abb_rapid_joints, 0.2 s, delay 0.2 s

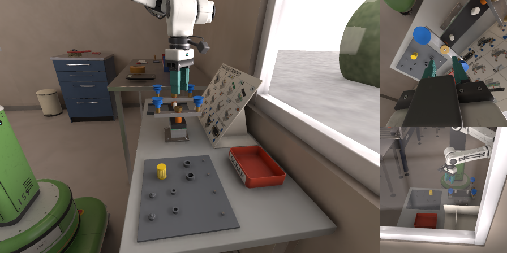R joints -52 84 105 127 -76 -82 141, 633 -57 235, 0 0 -100, 62 79 0, 42. Torso joints 561. Base. Camera 564 -649 395, 16 88 -45, 99 -16 3
MoveAbsJ [-51.5,84.4,104.9,127.0,-76.2,-81.7,141.0], vmax, fine, tool0;
g_MoveTo 42.4;
Set_torso [560.5];
Set_base [0.0,0.0,0.0];

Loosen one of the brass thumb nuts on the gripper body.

MoveAbsJ [-53.2,81.2,110.1,125.5,-70.7,-79.2,142.5], vmax, fine, tool0;
Set_base [0.1,0.1,0.0];
